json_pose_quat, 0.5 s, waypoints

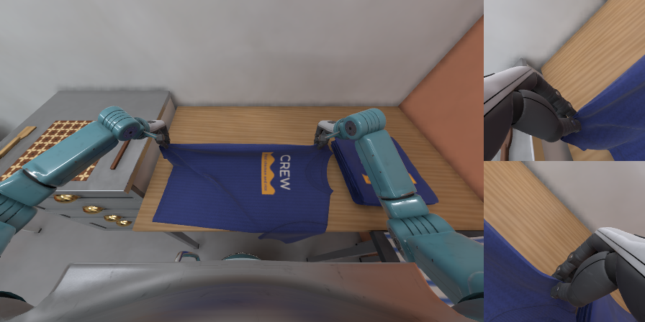R 543 -298 930, 0 0 -100, 100 0 0, 0, tips 11 32 125, 21 45 124, 4 49 126. L 544 301 929, 0 0 -100, -100 0 0, 0, tips 18 -35 125, 21 -51 126, 5 -50 125. Base. Head 0 55. Camera 121 0 1411, 57 0 -82, 0 -100 0
{"right": {"position": [0.543, -0.298, 0.930], "rotation": [0.001, 0.706, 0.708, 0.000], "gripper": 0.000, "thumb": [0.011, 0.032, 0.125], "index": [0.021, 0.045, 0.124], "middle": [0.004, 0.049, 0.126]}, "left": {"position": [0.544, 0.301, 0.929], "rotation": [0.000, 0.708, -0.706, 0.000], "gripper": 0.000, "thumb": [0.018, -0.035, 0.125], "index": [0.021, -0.051, 0.126], "middle": [0.005, -0.050, 0.125]}, "base": [0.000, 0.000, 0.000], "head": [0.001, 0.959]}

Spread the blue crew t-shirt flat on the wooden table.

{"right": {"position": [0.543, -0.298, 0.929], "rotation": [0.000, 0.706, 0.708, -0.001], "thumb": [0.020, 0.073, 0.105], "index": [0.017, 0.023, 0.111], "middle": [0.005, 0.035, 0.118]}, "left": {"position": [0.545, 0.301, 0.928], "rotation": [0.001, 0.708, -0.707, 0.000], "thumb": [0.020, -0.074, 0.104], "index": [0.019, -0.025, 0.112], "middle": [0.005, -0.038, 0.118]}}
